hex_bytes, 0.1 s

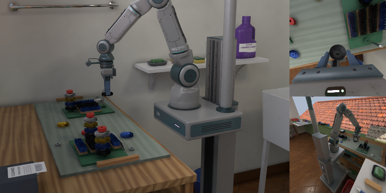R -194 432 1710, 0 100 0, -22 0 98, 57. Base. Camera 1465, 0 26 97, 100 2 0

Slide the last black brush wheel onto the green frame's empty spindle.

84891D7D67FF7FF81E933800800800
